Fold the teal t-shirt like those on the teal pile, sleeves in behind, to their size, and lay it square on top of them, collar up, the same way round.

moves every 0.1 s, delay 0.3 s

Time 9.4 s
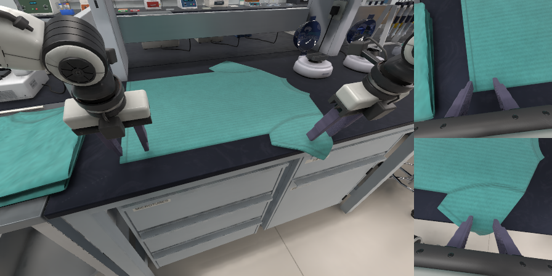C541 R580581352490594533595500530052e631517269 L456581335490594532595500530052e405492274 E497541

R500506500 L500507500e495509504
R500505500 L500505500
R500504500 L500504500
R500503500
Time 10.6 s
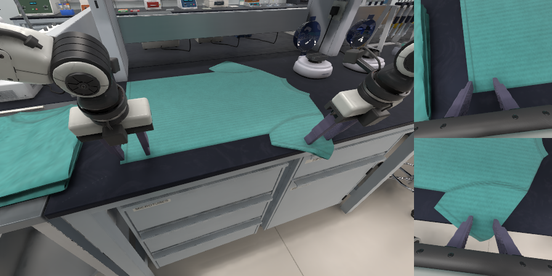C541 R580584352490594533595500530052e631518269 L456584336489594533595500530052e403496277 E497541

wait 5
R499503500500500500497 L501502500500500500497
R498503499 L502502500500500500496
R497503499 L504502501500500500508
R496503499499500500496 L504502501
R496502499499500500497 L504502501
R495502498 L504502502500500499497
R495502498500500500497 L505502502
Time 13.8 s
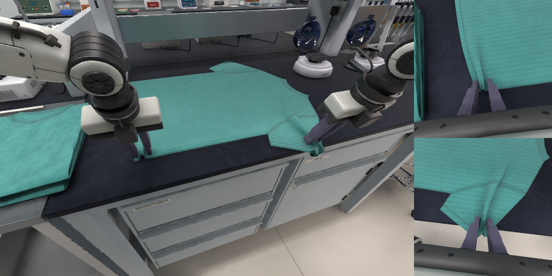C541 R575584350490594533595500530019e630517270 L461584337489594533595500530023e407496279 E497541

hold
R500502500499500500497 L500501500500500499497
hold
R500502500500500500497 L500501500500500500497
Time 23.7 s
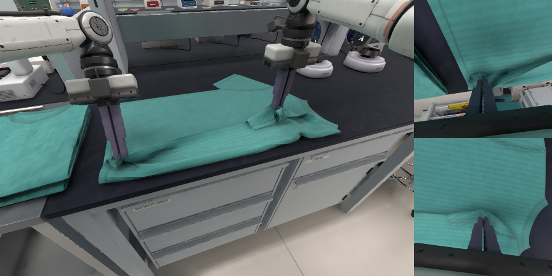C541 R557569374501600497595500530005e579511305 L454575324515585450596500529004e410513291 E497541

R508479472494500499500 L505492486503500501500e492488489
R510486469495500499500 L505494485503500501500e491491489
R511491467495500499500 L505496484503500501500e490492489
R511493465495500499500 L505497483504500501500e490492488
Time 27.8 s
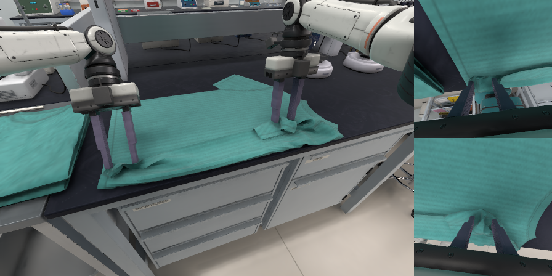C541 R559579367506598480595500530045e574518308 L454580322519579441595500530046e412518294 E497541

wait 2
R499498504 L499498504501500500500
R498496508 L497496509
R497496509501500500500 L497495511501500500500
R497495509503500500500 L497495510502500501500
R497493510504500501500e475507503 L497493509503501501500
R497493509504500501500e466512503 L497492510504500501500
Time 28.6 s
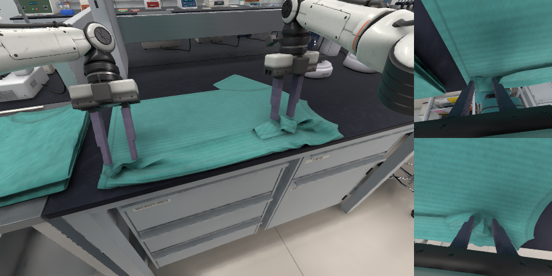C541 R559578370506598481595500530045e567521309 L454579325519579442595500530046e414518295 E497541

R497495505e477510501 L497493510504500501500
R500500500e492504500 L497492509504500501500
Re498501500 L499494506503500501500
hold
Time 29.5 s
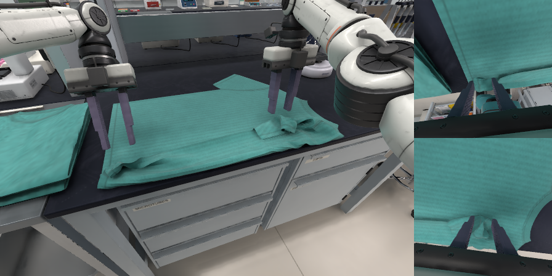C541 R557575373505599486595500530045e556525310 L452574331516584448595500530046e417515295 E497541

R496496491504500502500 L500496497504500501500
R498496492504500502500 L501496497503500501500
R499495494503500502500 L501496497503500501494
R500495492504500502500 L502496495506500502500
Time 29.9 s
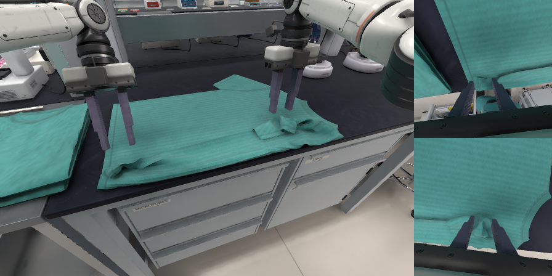C541 R558574372504599489595499530045e576514307 L452573330515587452595500530040e414512292 E497541

R499494487507500503500 L502495491509500503500
R499495481508500503500 L503495487512500503500e481480479
R499498478507500503500 L505498484513500503500
R499501476506500502500 L505501482513500504500
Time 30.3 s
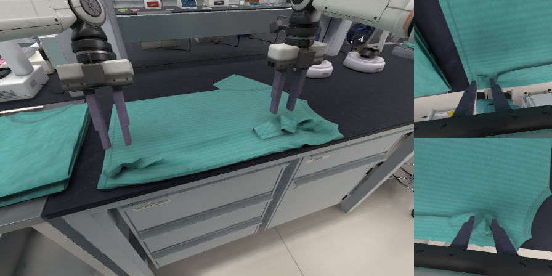C541 R557572368502600496595500530045e589509301 L453571328512590459595501530034e409508288 E497541

R499502475506500502500 L506502480513500504500
R498502476505500502500 L506503480513500504500
R498503479504500502500 L505504482512500503500
R499506484503500502500 L504506485511500503500
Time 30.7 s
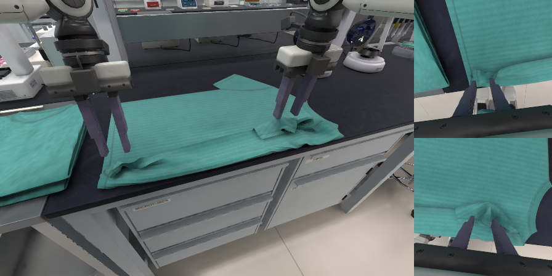C541 R557571359498600508596499530045e604505292 L455570321506597478595501530034e401500278 E497541

R501509488503500501500 L504509487510500503500
R501513490503500501500 L503513489508500502500e496494491
R500517491502499501500 L502516491507500502500
R501518494502499501500 L502516493507500502500
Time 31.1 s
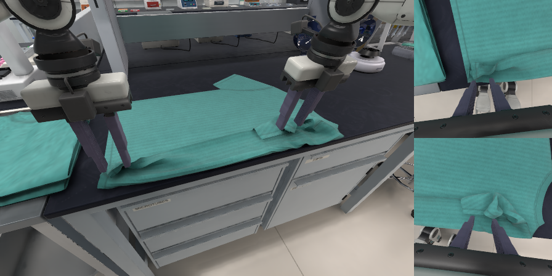C541 R557573350496599515596500529045e612506286 L457573313500600499595500530034e396497271 E497541

R501515496502500501500 L502514495505501501500
R500509500502500501500 L500509499504500501500
R498505507502500501500 L498506505503500501500
R496503514502500501500 L496503512
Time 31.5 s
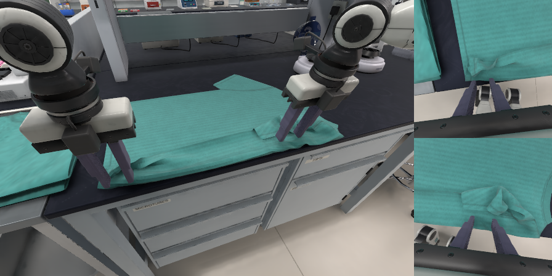C541 R557580347494598519595500530045e617509284 L458580310497600508595500530034e396496269 E497541

R494501522503500500500 L494502517501500500497
R493500526 L493502520501500500508
R493501526502500501500 L493502521501500501500
R494501525503500501500e487500511 L493501519501500501500
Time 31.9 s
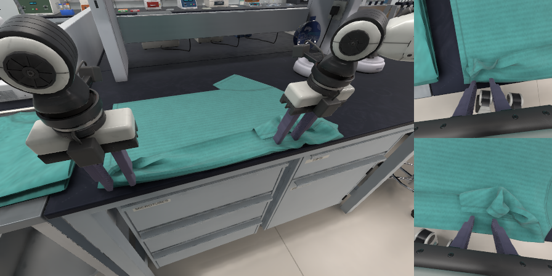C541 R556582351493597522595500530045e615510286 L457582313496599512595500530034e396497270 E497541

R495500524503500501500e487499510 L494501517
R494499524 L494501515
R495501524502500501500 L494501515e502500503
R496500525503500501500 L495501515
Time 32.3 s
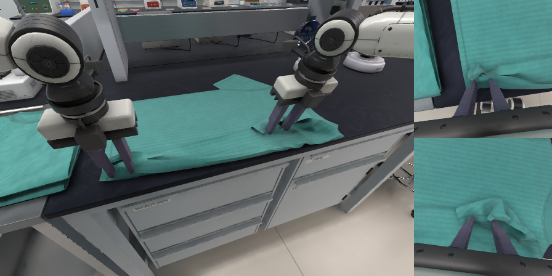C541 R553582362492597525595500530045e608510292 L454582322495599513596501530032e396499272 E497541

R496500525 L495501515
R496500526502500500500 L494501515
R496501525503500500500 L494500515
R496500525503500501500 L495500514
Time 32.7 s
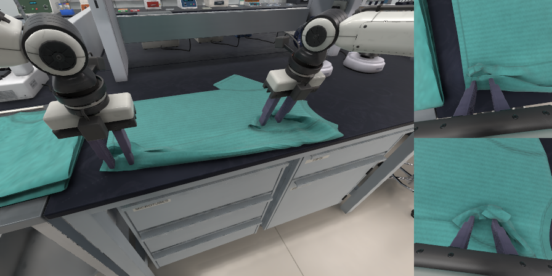C541 R551582373491596527595501530045e602513297 L451583328496599513595501530032e397500274 E497541

R497500525503500501500 L495501514
R497500524503500500500 L495501514
R496500523503500500500 L495501514
R497500521503501501500e485503507 L495501514
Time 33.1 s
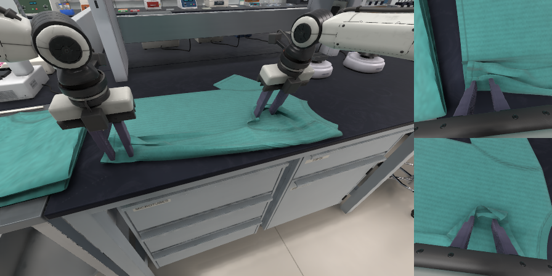C541 R549583386490595530595501530045e595516302 L448583335496599513596501530032e398502276 E497541

R497500520504501501500 L495500514
R497496518504500501500 L496496514
R497491516505500501500 L496491514e506497502
R498484515506500501500 L496484514e506494501
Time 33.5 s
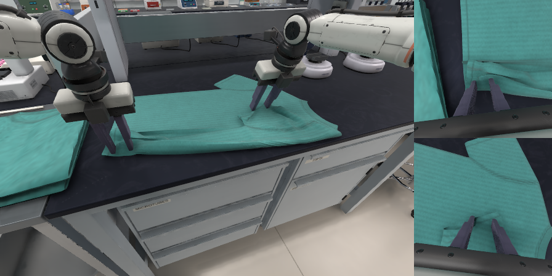C541 R547583395489593534596500529045e588518305 L446583342496599513595501530032e399503278 E497541

R498478514506500502500 L496476513e506494501
R498482510505500502500 L498481509e505495501
R499492504 L499492505
hold
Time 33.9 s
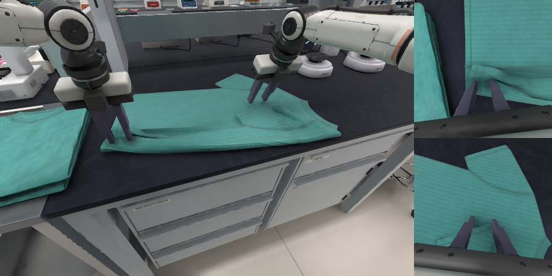C541 R546576402487590541595500530045e586518306 L444577347496599513595500530032e402502280 E497541

L500500500
hold
L500500495499500499500
L501502488497500499500
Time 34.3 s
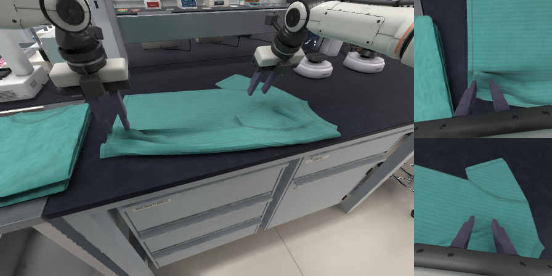C541 R546574403486589543595500530045e586517305 L444575349495599513595501530032e403501280 E497541

L501503484495500499500
L501503484495500498500
L500504487495500498500
L500505490496500499500
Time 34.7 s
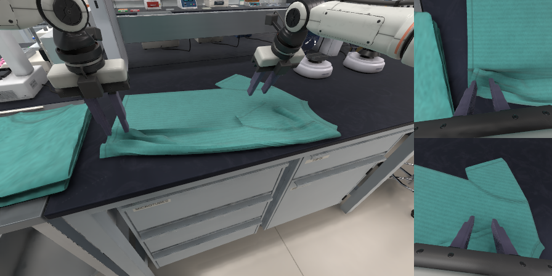C541 R546574403486589543595500530045e586517305 L444575345497599510596500529032e401501279 E497541

L501505493497500500500
L500506495498500500500
L500507496498500499500
L500508497
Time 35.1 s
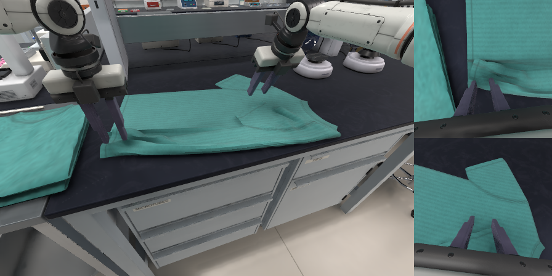C541 R546574403486589543595500530045e586517305 L445577340499600503596500530032e400503278 E497541

L500509498499500500500
L500510498499500500500
L500511499499500500500e501501501
L500511499
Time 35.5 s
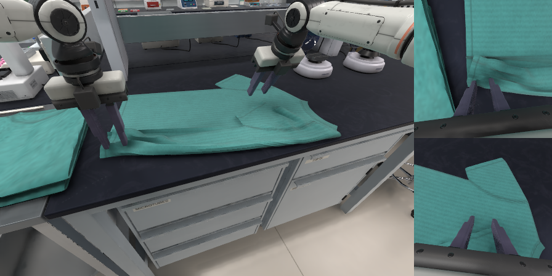C541 R546574403486589543595500530045e586517305 L445580338500600501596500530032e399504279 E497541

L500508499
L500504500
hold
hold
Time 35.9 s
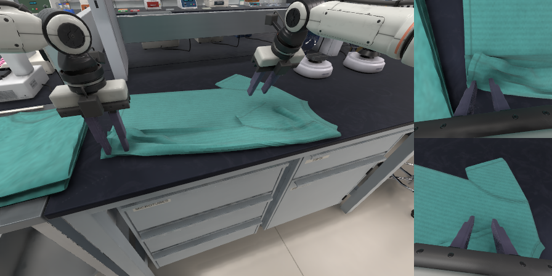C541 R546574403486589543595500530045e586517305 L445584338499600500596501529032e399505279 E497541

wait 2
L501502497
L502502494
L503503491
L503502489499500500500
L503502488
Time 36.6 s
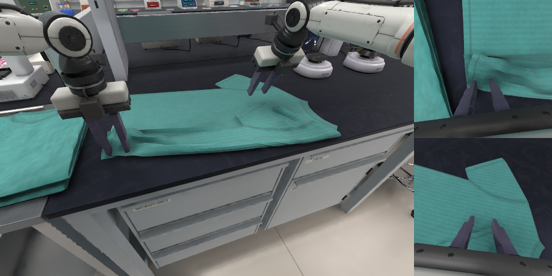C541 R546574403486589543595500530045e586517305 L445584337500600501595500530032e399505279 E497541

L504503487
L505502486
L505502485
L505502485
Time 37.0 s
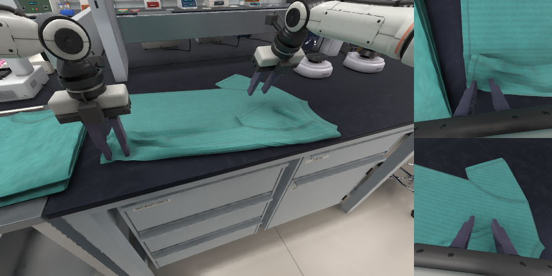C541 R546574403486589543595500530045e586517305 L447584332500600501595500530032e397504277 E497541

L505502485
L505502485e498496495
L504502485e498496495
L505502485e498497496
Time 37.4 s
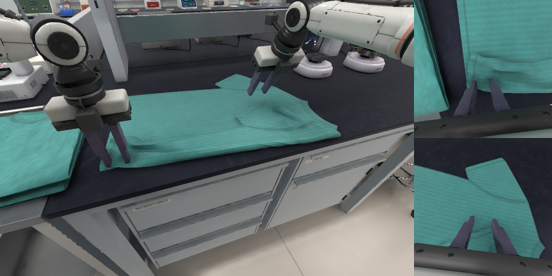C541 R546574403486589543595500530045e586517305 L449584327500600501595500530032e396503275 E497541

L505503485
L504503485
L504502486
L504502487
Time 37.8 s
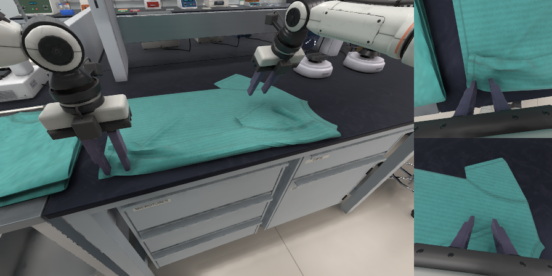C541 R546574403486589543595500530045e586517305 L451584321500600501595500530032e395502273 E497541

L503502488
L503502490
L503502491
hold
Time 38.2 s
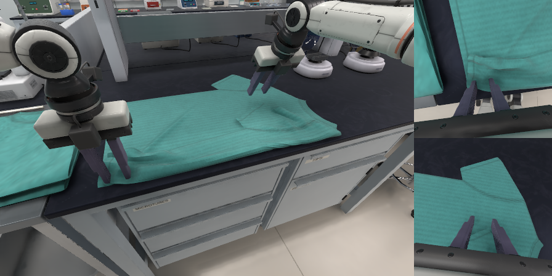C541 R546574403486589543595500530045e586517305 L453584316500600501595500530032e394501272 E497541

hold
hold
hold
L500495499
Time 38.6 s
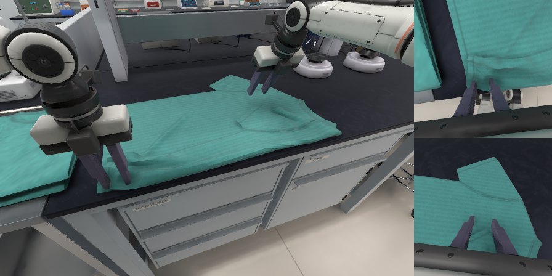C541 R546574403486589543595500530045e586517305 L454584314500600501595500530032e394501271 E497541

L500488500
L499485502
L499486503
L499487505500501500500e503494498
L500488509500502500500
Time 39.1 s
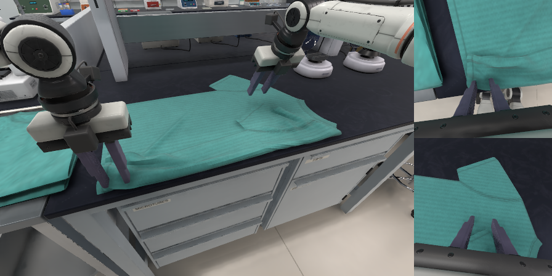C541 R546574403486589543595500530045e586517305 L454581314500600500595500530032e394500271 E497541

L500489513500504500500
L500489517500506500500
L500490522500508500500
L500491526500509500500
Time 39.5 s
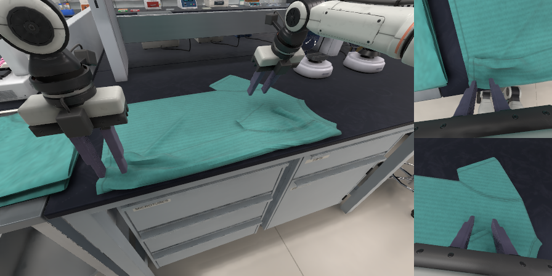C541 R546574403486589543595500530045e586517305 L453575317500600500596500528032e395498271 E497541

L500492530500511500500
L500493533500512500500e516502515
L501493536501513500500e519502516
L501494535501513500500e520504517
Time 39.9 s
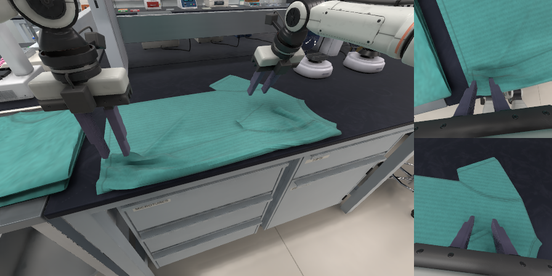C541 R546574403486589543595500530045e586517305 L453570329500600499599500513032e400499276 E497541

L500497522501508500500
L500500508501503500500
L500500501
hold
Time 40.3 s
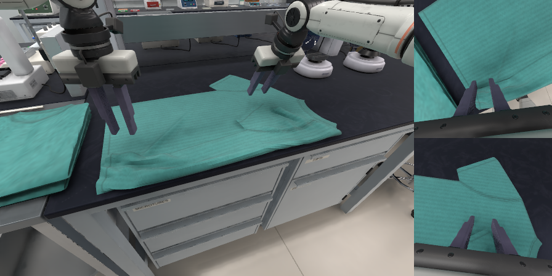C541 R546574403486589543595500530045e586517305 L453568342500600499600500496032e407501283 E497541

hold
R500496500e499494500 L500496500e500495500
R500488500e499487500 L500488500e500488500
R500480500e500482500 L500480500e500482500
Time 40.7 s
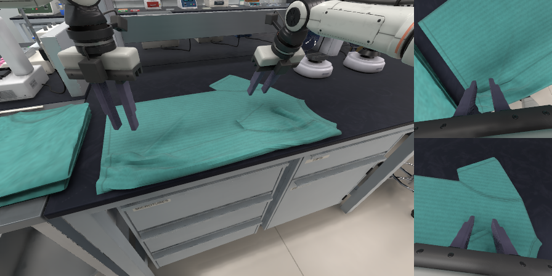C541 R546574403486589543595500530045e586517305 L453568342500600500600500495032e407501283 E497541

R501475500e499479500 L500475500e501479500
R501476500e499479500 L500476500e501479500
R500480500e499480500 L500480499e500480500
R500481500e500481500 L500482499e500481500
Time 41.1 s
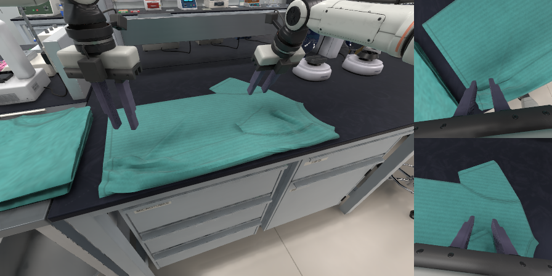C541 R546573403486589543595500530045e586515305 L453567342500600500600500495032e408499283 E497541

R500482500e500482500 L500483500e500482501
R500482500e500482500 L500483500e500482501
R500483500e500482500 L500483500e500481501
R500486500e501483501 L500486500e499482501
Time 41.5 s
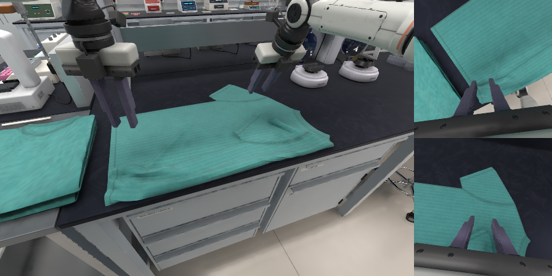C541 R546572403486589543595500530045e586516305 L453566342500600500600500495032e408500283 E497541

Re501489501 L500493500e499489501
hold
R500501500
hold
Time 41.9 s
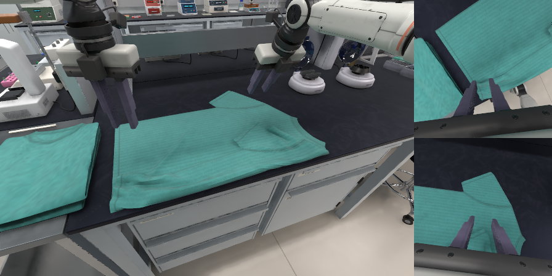C541 R546574403486589543595500530045e586516305 L453568342500600500600500495032e407500283 E497541

hold
hold
B508500507
B521500517
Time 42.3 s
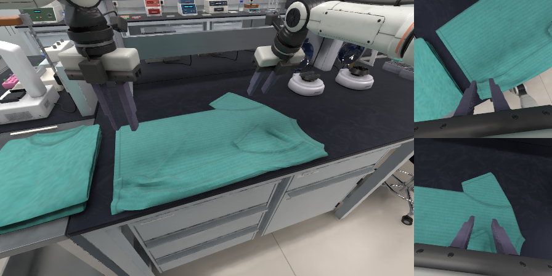C541 R546574403486589543595500530045e586517305 L453568342500600500600500495032e407501283 E497541

B529501524
R498503503 L498502502 B526501521
R499500500 L499500499 B513500510
R501497497 B502500502
